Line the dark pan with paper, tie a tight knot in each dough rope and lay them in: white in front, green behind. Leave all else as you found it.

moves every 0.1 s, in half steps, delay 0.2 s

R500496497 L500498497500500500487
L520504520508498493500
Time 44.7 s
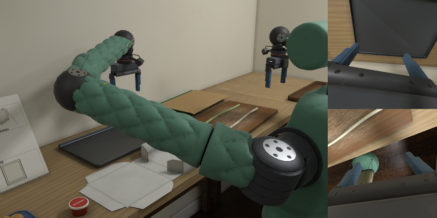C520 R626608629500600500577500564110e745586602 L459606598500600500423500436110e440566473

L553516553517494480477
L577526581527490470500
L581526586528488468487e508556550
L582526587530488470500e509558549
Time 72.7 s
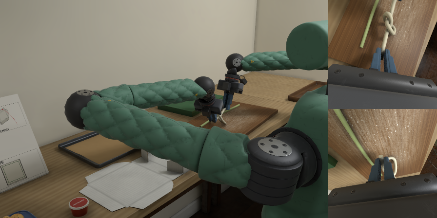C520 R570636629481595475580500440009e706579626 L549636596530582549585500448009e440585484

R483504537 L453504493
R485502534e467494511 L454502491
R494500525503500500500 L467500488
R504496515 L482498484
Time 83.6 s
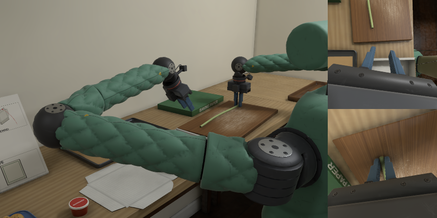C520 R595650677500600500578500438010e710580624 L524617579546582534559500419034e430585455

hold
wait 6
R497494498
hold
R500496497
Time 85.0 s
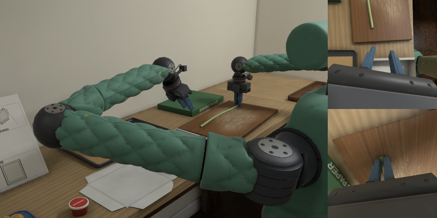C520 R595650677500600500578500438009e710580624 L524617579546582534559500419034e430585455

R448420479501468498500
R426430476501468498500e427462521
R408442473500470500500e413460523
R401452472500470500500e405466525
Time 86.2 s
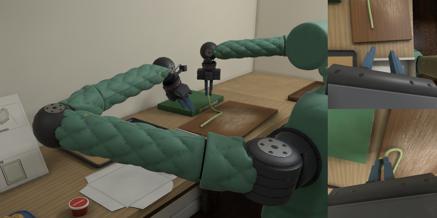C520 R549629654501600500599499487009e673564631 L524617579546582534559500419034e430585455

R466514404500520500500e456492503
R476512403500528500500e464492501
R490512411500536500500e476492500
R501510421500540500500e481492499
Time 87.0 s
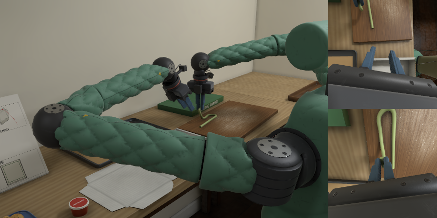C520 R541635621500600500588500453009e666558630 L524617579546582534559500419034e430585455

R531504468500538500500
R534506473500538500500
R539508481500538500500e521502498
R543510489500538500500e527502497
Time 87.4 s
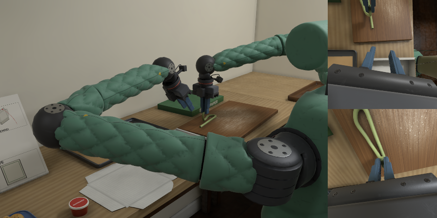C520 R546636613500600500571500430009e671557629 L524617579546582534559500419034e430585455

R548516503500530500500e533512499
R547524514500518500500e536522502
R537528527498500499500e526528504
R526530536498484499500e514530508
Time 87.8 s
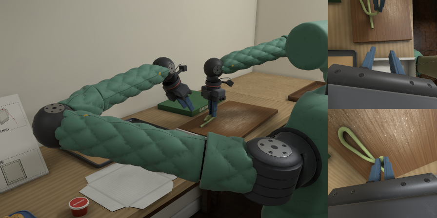C520 R555639612500600500553500415009e679559628 L524617579546582534559500419034e430585455

R516526536500470500500e506528509
R514524532502466501500
R511520525501464498500
R511518523501464498510
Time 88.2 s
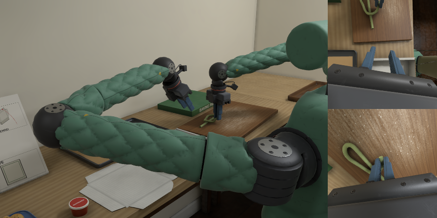C520 R560646620500600500563500423009e684564629 L524617579546582534559500419034e430585455

R505508514500476500500
hold
hold
R500490497
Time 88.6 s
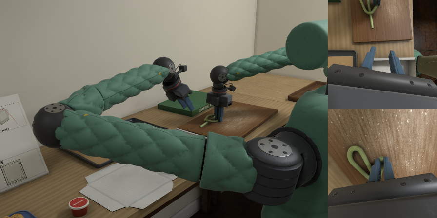C520 R562649624500600500578500437019e685567630 L524617579546582534559500419034e430585455

R498464503502498501500
R495434514502496501500e492478494
R490424535500490500500
R486438549500486500500
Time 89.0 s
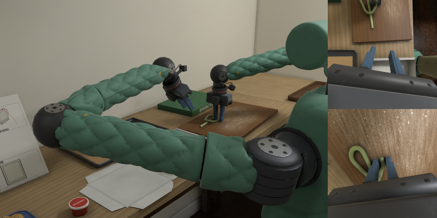C520 R561645625500600500578500438019e686565629 L524617579546582534559500419034e430585455

R490464537500488500500
R497486515
R500494500
hold
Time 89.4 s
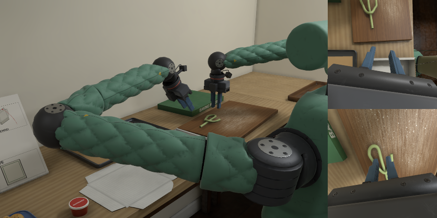C520 R559635633500600500583500444019e685563628 L524617579546582534559500419034e430585455

hold
hold
R489534492500502500503
R481566486500504500500e457518515
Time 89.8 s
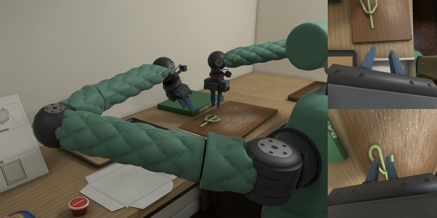C520 R559635633500600500583500444019e685563628 L524617579546582534559500419034e430585455

R482576487501504498500e458520517
R490554493e469518512
R499530494e481514509
R501508496
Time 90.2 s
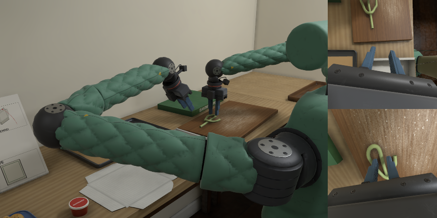C520 R556647631501600500582500442022e680566631 L523617579546582534559500419034e430585455

hold
R500496497500500500497
hold
hold
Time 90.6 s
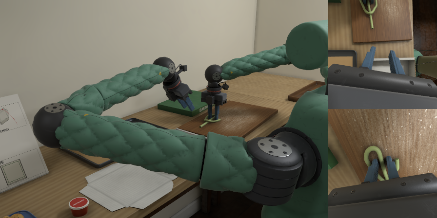C520 R556650631500600500582500442022e680566631 L524617579546582534559500419034e430585455

R500496497500500500497
hold
R500496497500500500497
hold
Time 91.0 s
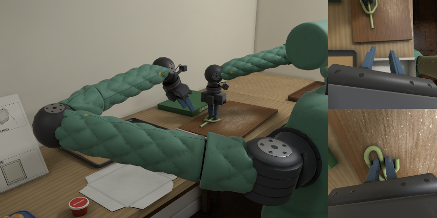C520 R556650631500600500582500442016e680566631 L524617579546582534559500419034e430585455

R500498497500500500497
hold
R502496497500500500497
hold
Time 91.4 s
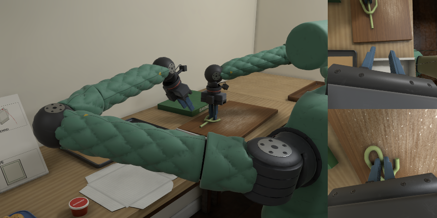C520 R556650631500600500582500442010e680566631 L524617579546582534559500419034e430585455

R500498497
hold
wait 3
R504468495
R509444491
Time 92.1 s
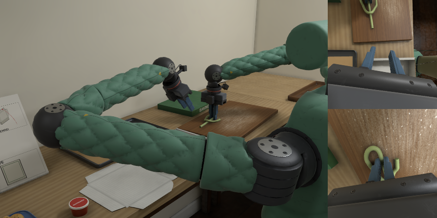C520 R556650631500600500582500442009e680567631 L524617579546582534559500419034e430585455

R525448476
R543476462500498500500e531496491
R555488456
R556496454500498500500
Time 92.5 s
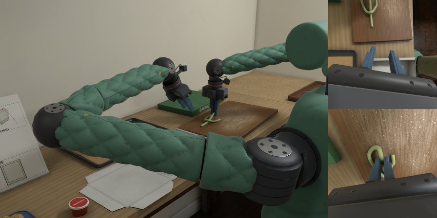C520 R560642628500600500582500442009e686565629 L524617579546582534559500419034e430585455

R548510461
R538522468
R521534481
R507538490500498500510e485510507 L502500501
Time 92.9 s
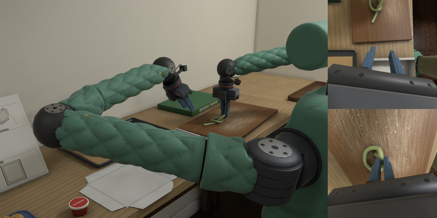C520 R571643620500600500582500443009e696568627 L524617579546582534559500419034e430585455

R501526496e481502506 L513512517
R500502497e486502505 L525524533
R499470502497496500500e496500502 L531530542
R497444508493492502500e498494499 L534530545
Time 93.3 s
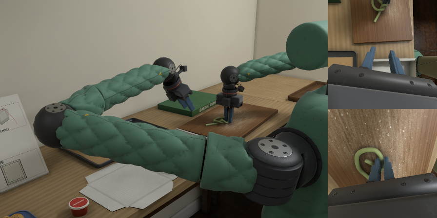C520 R572649619500600500583500444019e696569627 L525619582546582534559500419034e431586460

R491444516487482508500e503500500 L533530544
R486458522482474511500 L533530544
R484472528476468512500 L531532545
R486476529476468510500 L531532545
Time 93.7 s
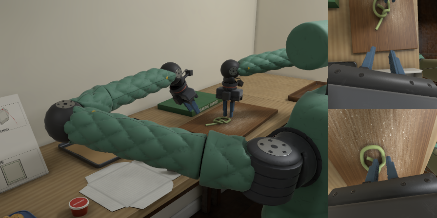C520 R571640622497600493588500452019e699569626 L532626591546582533559500419034e434588472

R486478529474468508500 L531532545501500498500
R488476526477470508500 L529528541
R492484514485480507500 L518516523
L508504506
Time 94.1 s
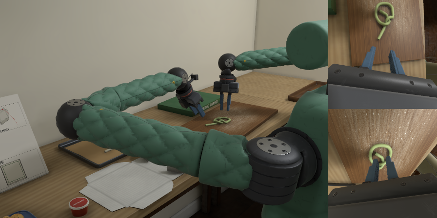C520 R568636628494596475596499473019e697573628 L538633602546582533559499419034e438591483

L501496496
hold
hold
hold
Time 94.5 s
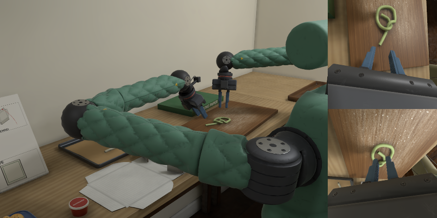C520 R567635629493595470598501479019e697573628 L540635604546582534559500419034e439591484

R500500500 L498498499
L498498496
L498498496
R500496497
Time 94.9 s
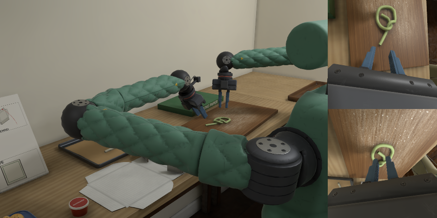C520 R567635630493595470598500479019e697574628 L540635604546582534559500419034e439592484

hold
hold
R497514483500476497503e467502511 L519514511502520501497
R492528470500454497500e451502516 L538532523502538501500
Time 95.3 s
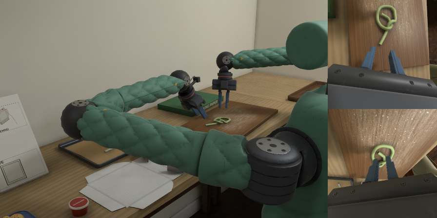C520 R567635630493595470598500479019e697574628 L540635604546582534559500419034e439592484

R489538465500442500500e443504518 L546544531500544500497
R491538469500444500500 L540540529500538500500
R494542474500460500500 L528538516500526500500
R497540483500478500497 L510532503500510500497
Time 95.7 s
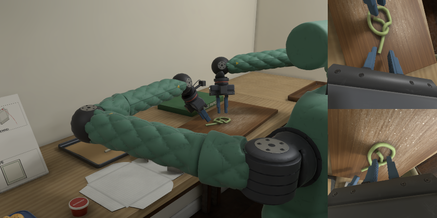C520 R566643624505595470599500515022e688574631 L548643610554582520535500406029e445601496

R500526490500490500500 L502518497e504516508
L501506496500500500497
R500498497500500500497
R500498497 L500498497500500500497
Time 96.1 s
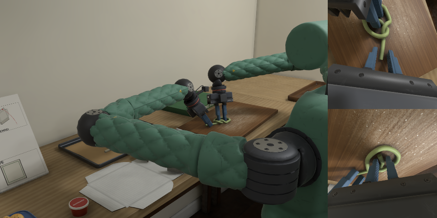C520 R565649622508595470597500526019e686576632 L549648611555582517530500405023e446604498

R500498497500500500497
L500496497500500500497
R500498497500500500497 L500496497
L500496497502500501497
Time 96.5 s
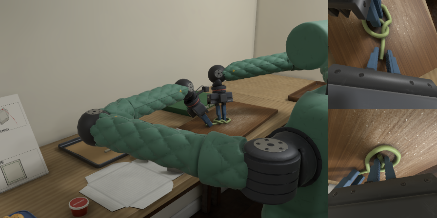C520 R565649622508595470597500526013e686576632 L549648611555582517530500405017e446604498

R500498497500500500497
L500498497501500498497
hold
L500498497500500500497
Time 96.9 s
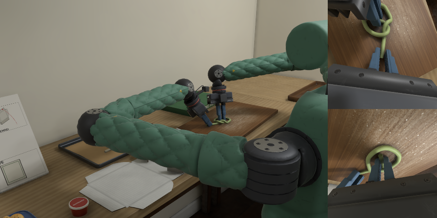C520 R565649622508595470597500526009e686576632 L549648611554582518530500405011e446604498

hold
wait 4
L501496496
hold
hold
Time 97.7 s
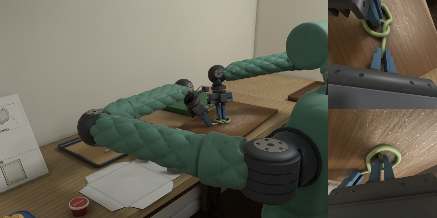C520 R565649622508595470597500526009e686576632 L549648611554582517530500405009e446604498

hold
R501472498 L500490497
R502446501 L500484497
R503432502e495480496 L500482497
R503436502503504500500e495480496 L499482494500498500500
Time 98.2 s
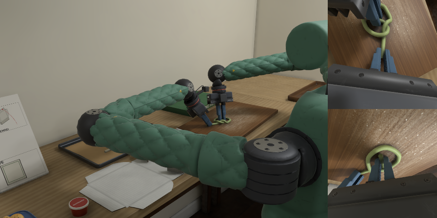C520 R566646622508595469597500526009e687575632 L549647611554582517530500405009e446603498

R501458508501522498500e500488497 L491480491500486500500
R497482518500540500500e504498498 L484478488500474500500
R496498522500550500500 L479478487500468500500
R496498522500552500500 L479480487501468498500
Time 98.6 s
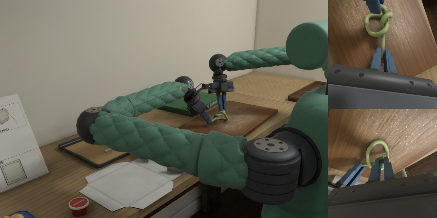C520 R566636624506595470599499516009e689572630 L548644610553582521536500407009e444600495

R498498523500552500500 L478478486500468500500
R495498524500550500500e508504499 L477480483500468500500
R495498524502552501500e510500497 L479478485500468500500
R497498525502552501500e510502497 L476478485500468500500
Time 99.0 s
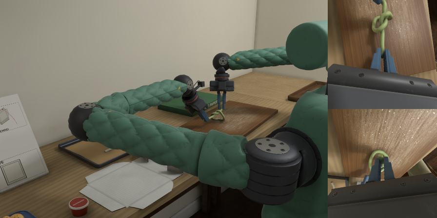C520 R565636630494595469598499479009e694573629 L544640608547582532556500417009e441593488

R497496525502552501500e510502497 L479478485500468500500
R496498526500548500500e503502500 L475480487502470501500
R493500530501532498500e489502505 L468488489502480501500
R488502533e473502510 L459498495500492500500
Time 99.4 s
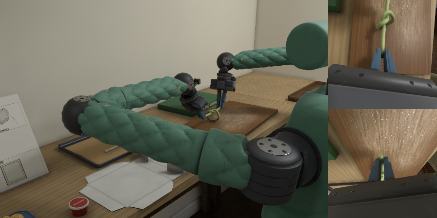C520 R564636635483595474583500445009e698572627 L539637605539582543574500433009e439586482

R483504537e466502512 L454506499
R484502535e466506512 L456504500
R497500525e480504507 L469500495
R508496516 L482496487
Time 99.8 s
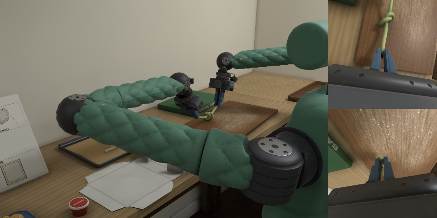C520 R561638643482595476578499437009e695572629 L531637605536582545578500437009e437587477

R513494509 L491494481
R511494508 L492496484
L493498490
hold
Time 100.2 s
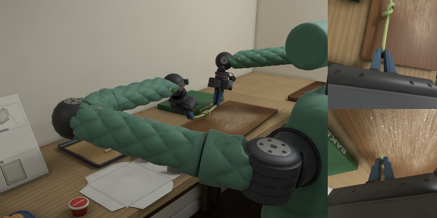C520 R563638647481595476578499437009e696573628 L527637603536582545578500437009e435588474

R500498503
hold
hold
R464490488 L456490483e490504476
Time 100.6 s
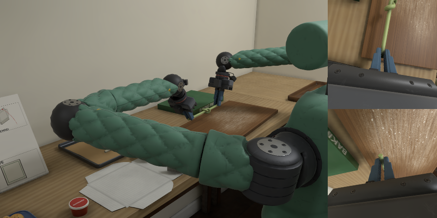C520 R563638647481595475578499438009e696573628 L527637602536581545578500437009e435588474

R423484476 L416484473e480506446
R398484467 L386482466
R396488466503502500500e393480518 L384488465
R395492468e388478515 L386492466499502502500
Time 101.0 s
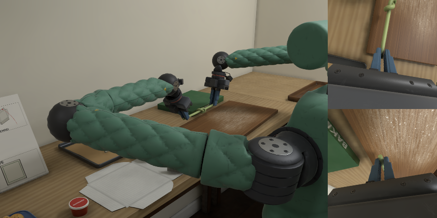C520 R552636644481595475578499438009e684570631 L517635600536581545578500437009e432589463

R395494468502502501500e385484512 L389494466
R392496465500504500500e379492510 L384496465499502502500
R392498465e378492505 L384498465499504502500
R387498465 L382498466
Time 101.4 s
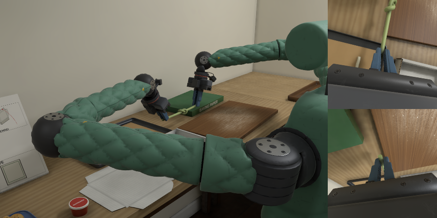C520 R530635637481595476577500437009e664565633 L494634593537581545577500436009e428592449

R387496465503502500500 L382496466
R390496464503504500500 L386496466499502502500
R390498464502504501500e376504486 L386496466e494516468
R392498465e377506482 L388496467500502500500e497512473
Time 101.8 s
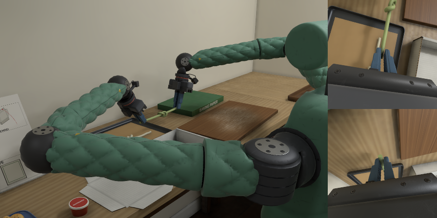C520 R507635630481595476576499435009e641564632 L470634587537582544576500435009e426596437

R390496464502502501500e375510478 L388496467500504500500e498512479
R390498464502504501500e374518475 L386496469
R392502465e374520470 L388498470499502502500
R401510470e382528468 L398510473499502502500
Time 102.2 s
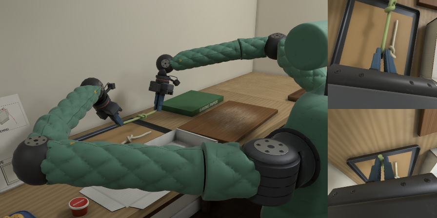C520 R484635623480595477575499434009e618563627 L446634580539581543574500433009e425598429

R412524471500502500500e392536468 L412522475
R441550479e418548480 L439546482
R473566490e449552492 L471564492
R494566498e468550499 L496566499
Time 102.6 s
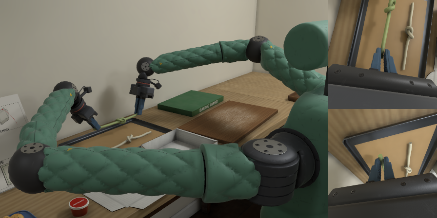C520 R464640617480595477574499432009e601567622 L426638575539581543574500432009e425601426

R503552500500502503513e474542501 L503550500499500502513
R504528498 L504526498
hold
hold
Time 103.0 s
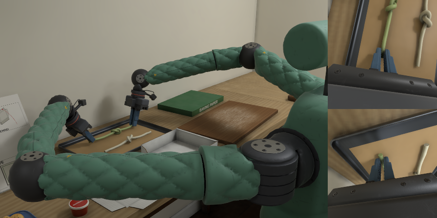C520 R462652616479595477573499432021e599572623 L423651574539582542573500432021e425605426

R501500498
hold
hold
hold
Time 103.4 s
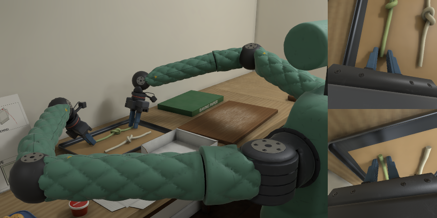C520 R462652616479595477573500432022e599573623 L423651574539582542573500432022e425605426

hold
hold
hold
L506496502
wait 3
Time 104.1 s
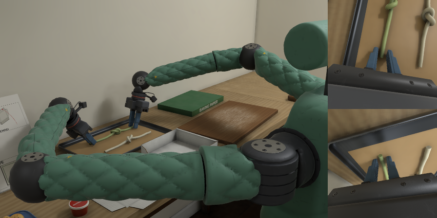C520 R462652616479595477573500432022e599573623 L424651575539582542573500432022e425605426

R508460503 L498456496
R512420507500500500503 L496418492500500500503
R522392507 L499394482
R535400503500498500513e514466495 L505404469500500500513
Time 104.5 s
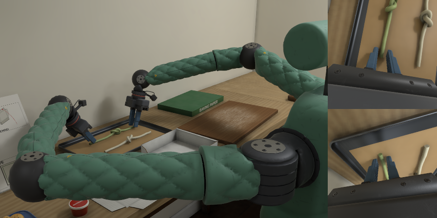C520 R462645617479595477573500432022e601569623 L423644574539582542573500432022e425602426

R553406499 L511408454
R570420492500500500513 L519420440500500500513
R585430488 L526428427e504480451
R594434487498500499512 L532432419500500500512e506480440
